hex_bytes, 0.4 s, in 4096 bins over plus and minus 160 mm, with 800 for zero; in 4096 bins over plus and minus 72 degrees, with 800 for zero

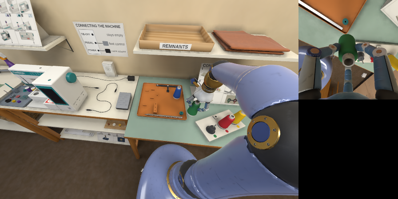R 268 478 359, 1 99 11, 100 -1 -7, 39, tips 0 -29 146, 23 13 146, -24 13 146. Base. Camera 1469, 0 77 64, 100 0 0

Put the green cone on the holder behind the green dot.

627C1175B8097FD7FED45800800800800800800800800800800800800
